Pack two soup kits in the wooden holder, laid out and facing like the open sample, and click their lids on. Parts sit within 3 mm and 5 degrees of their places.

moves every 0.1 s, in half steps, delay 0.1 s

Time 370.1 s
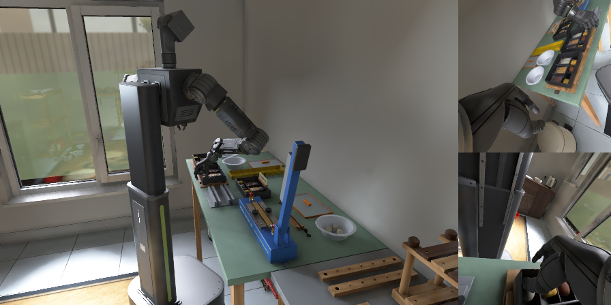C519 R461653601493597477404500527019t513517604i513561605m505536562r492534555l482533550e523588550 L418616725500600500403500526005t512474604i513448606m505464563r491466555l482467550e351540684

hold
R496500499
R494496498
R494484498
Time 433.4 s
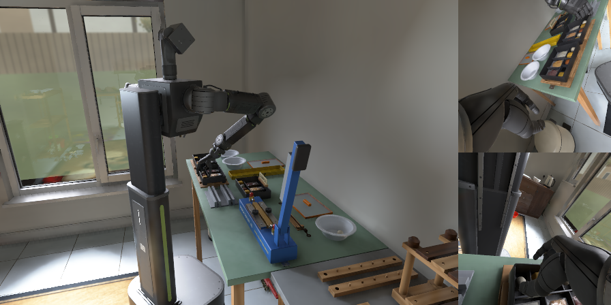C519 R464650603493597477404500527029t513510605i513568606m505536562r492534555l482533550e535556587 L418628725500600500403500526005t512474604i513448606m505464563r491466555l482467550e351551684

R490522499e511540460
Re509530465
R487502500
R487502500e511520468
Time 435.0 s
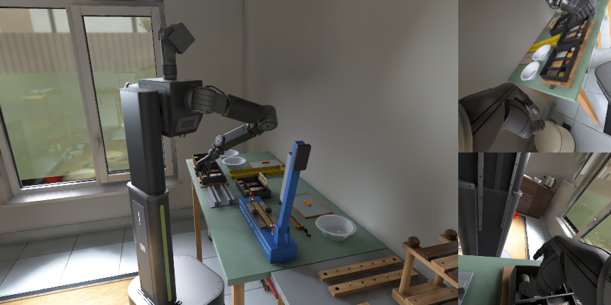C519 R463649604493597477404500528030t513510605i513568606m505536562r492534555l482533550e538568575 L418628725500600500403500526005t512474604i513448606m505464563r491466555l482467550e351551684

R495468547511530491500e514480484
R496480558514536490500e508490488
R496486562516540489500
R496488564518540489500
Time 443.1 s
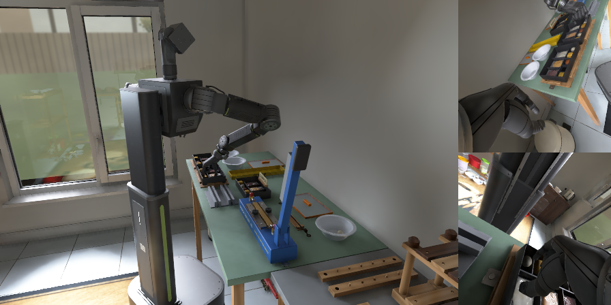C519 R472652604500600500400500501030t513510605i512568606m505536562r492534555l482533550e540567570 L418628725500600500403500526005t512474604i513448606m505464563r491466555l482467550e351551684

R497504495
R497502495
R497500495
R497502495
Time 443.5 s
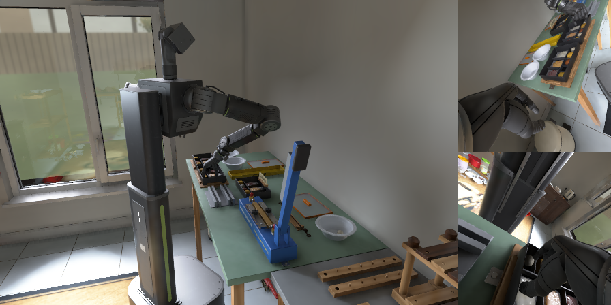C519 R472653604500600500400500501030t513510605i512568606m505536562r492534555l482533550e540567569 L418628725500600500403500526005t512474604i513448606m505464563r491466555l482467550e351551684

R497500497i501500500
R494500498
R494494500
R493480502
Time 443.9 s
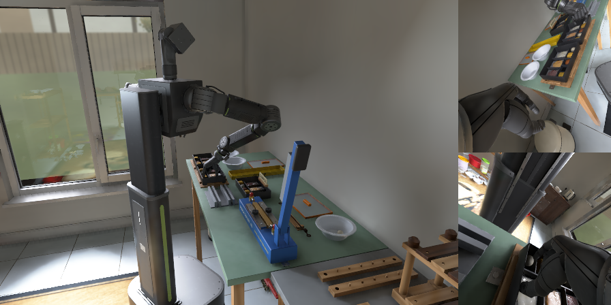C519 R472653603500600500400500501030t513510605i513568606m505536562r492534555l482533550e540567568 L418628725500600500403500526005t512474604i513448606m505464563r491466555l482467550e351551684

R493466502
R489458513500512500500
R484460524500524500500
R479470537500536500500
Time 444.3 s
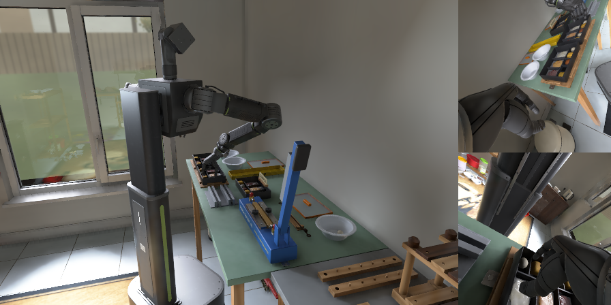C519 R472647605500600500400500504030t513510605i513568606m505536562r492534555l482533550e541565568 L418628725500600500403500526005t512474604i513448606m505464563r491466555l482467550e351551684

R477480545498542499500
R475488549499546497500e499502502
R477492551501548498500e499510497
R475492551501550498500e496520492
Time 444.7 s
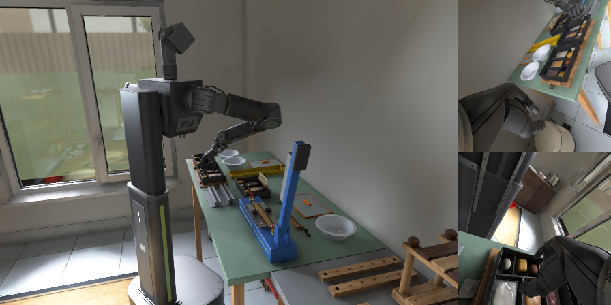C519 R469644612500600499404501526030t513510605i513568606m505536562r492534555l482533550e541564569 L418628725500600500403500526005t512474604i513448606m505464563r491466555l482467550e351551684

R475492551500550500500
R477490549500550500500
R477490549502548501500
R480492546503544499500
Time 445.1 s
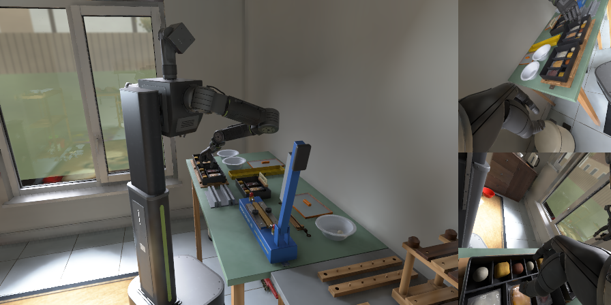C519 R467642621500600499415501552030t513510605i513568606m505536562r492534555l482533550e539570569 L418628725500600500403500526005t512474604i513448606m505464563r491466555l482467550e351551684

R480492540503540499500
R484496530501530498500
R487498521500522500500
R492500512
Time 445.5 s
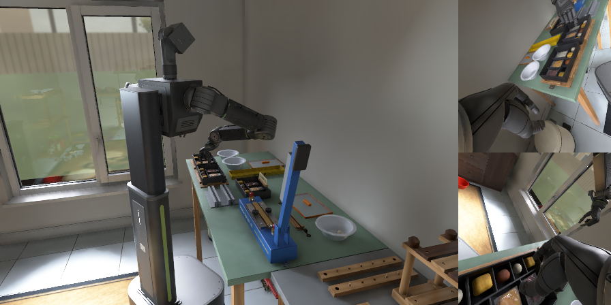C519 R464641627501600499427501569030t513510605i513568606m505536562r492534555l482533550e536578568 L418628725500600500403500526005t512474604i513448606m505464563r491466555l482467550e351551684

R494500506500506500500
hold
hold
hold
hold
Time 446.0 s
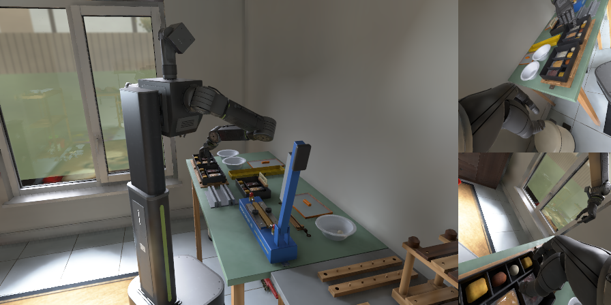C519 R464640628500600499430501572030t513510605i513568606m505536562r492534555l482533550e535580568 L418628725500600500403500526005t512474604i513448606m505464563r491466555l482467550e351551684

hold
hold
R494504498
hold
hold
R494502498
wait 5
R503490492500504500500t500505500i500495500
R513480487500510500500
R532478473500520500500i500495500
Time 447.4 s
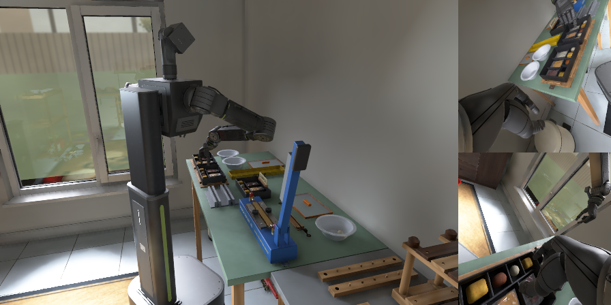C519 R464640628500600499430501572029t513511605i513567606m505536562r492534555l482533550e535580568 L418628725500600500403500526005t512474604i513448606m505464563r491466555l482467550e351551684

R552486458501530498500t500504500i500496500
R571494446501538498500t500503499i500496499m500500499
R585500435501544498500t500501500i500498500m500501500
R590502431498548499500t500503499i500497499m500500499
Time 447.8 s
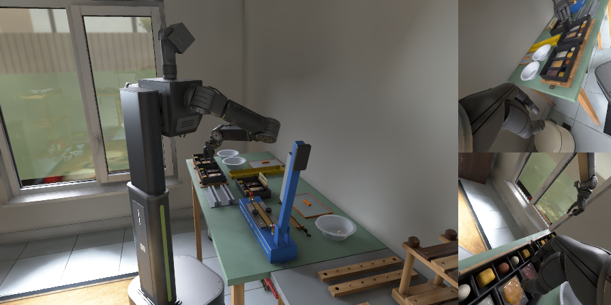C519 R471637623500600500441500581020t513516605i513561605m505536562r492534555l482533550e538579557 L418628725500600500403500526005t512474604i513448606m505464563r491466555l482467550e351551684

R593504430498550499500t500502500i500498500m500500499r500500499l500500499e511460360
R593502430498552499500t500501500i500501500m500500501r500500501l500500501e502452366
R593502430501552498500m500500501e496446372
R593502430500552500500r500500501l500500501e488442378
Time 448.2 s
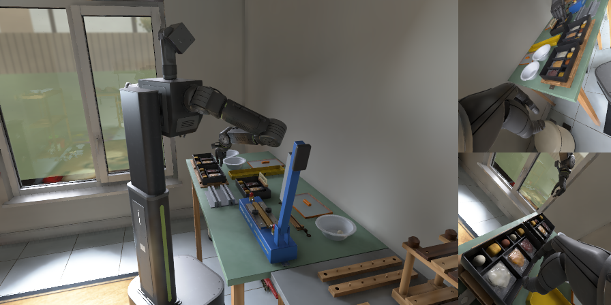C519 R487637612500600500465500594017t513518604i513559605m505537561r492534555l482533549e540575535 L418628725500600500403500526005t512474604i513448606m505464563r491466555l482467550e351551684

R593502430501550498500
R593504430498550499500
R593504430499552497500
R592504432498552499500
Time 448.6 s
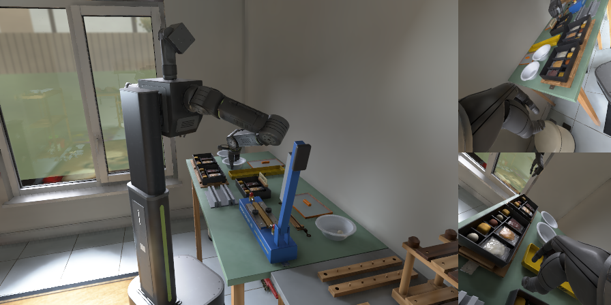C519 R503637601500600500493500600018t513518604i513561605m505537562r492534556l482533551e537567516 L418628725500600500403500526005t512474604i513448606m505464563r491466555l482467550e351551684

R593502430499552497500
R591502429501550498500
R589502428501550498500
R587502428500552500500
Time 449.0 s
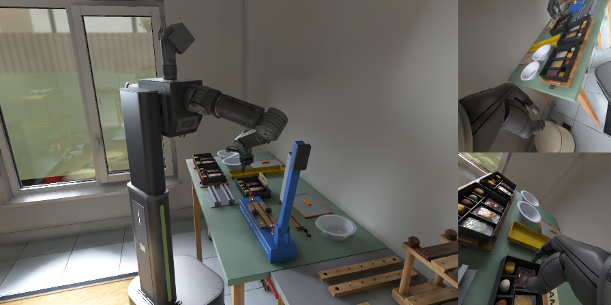C519 R518637590500600500522500598018t513518604i513561605m505537562r492534556l482533551e532558504 L418628725500600500403500526005t512474604i513448606m505464563r491466555l482467550e351551684

R585502429498552499500
R581502428498552499500
R579502427499552497500
R575502426501552498500
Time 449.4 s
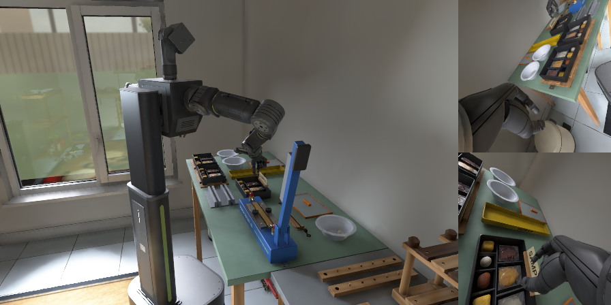C519 R533637578500600500549500587018t513518604i513561605m505537562r492534556l482533551e528550496 L418628725500600500403500526005t512474604i513448606m505464563r491466555l482467550e351551684

R573502425501552498500
R571504425500550500500
R567504425498550499500
R565502425498552499500
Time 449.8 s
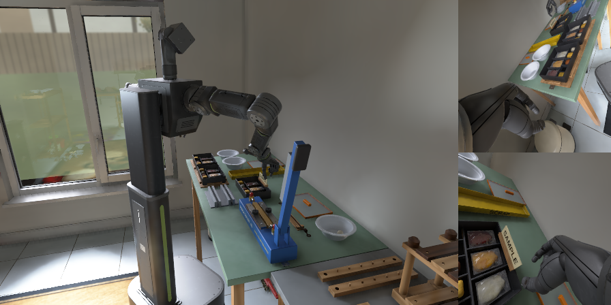C519 R546637566500600501571500570018t513518604i513561605m505537562r492534556l482533551e524544492 L418628725500600500403500526005t512474604i513448606m505464563r491466555l482467550e351551684

R563502424498552499500
R559500425499552497500
R557502424499552497500e492498491
R555502423501552498500
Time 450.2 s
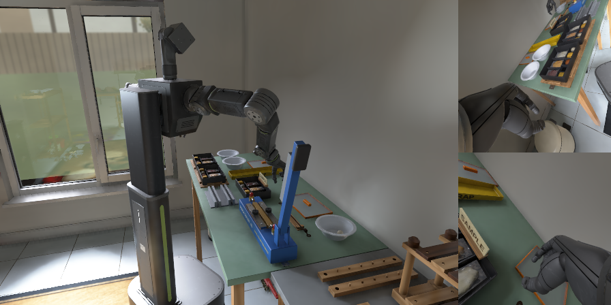C519 R557637554499600500588500547018t513518604i513561605m505537562r492534556l482533551e522540490 L418628725500600500403500526005t512474604i513448606m505464563r491466555l482467550e351551684

R553502423500552500500
R551502422500552500500
R549502422498550499500
R546500420498550499500
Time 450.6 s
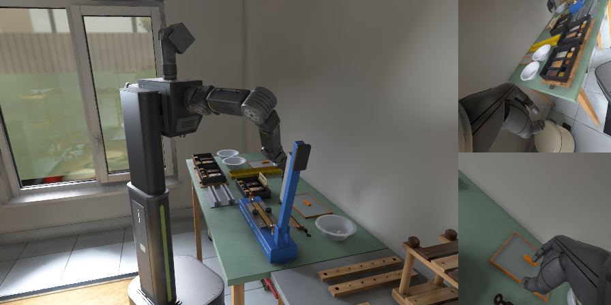C519 R566637542500600501598500520018t513518604i513561605m505537562r492534556l482533551e519539488 L418628725500600500403500526005t512474604i513448606m505464563r491466555l482467550e351551684

R543500422498550499500
R541500421498552499500
R541502421498552499500
R539502420498552499500
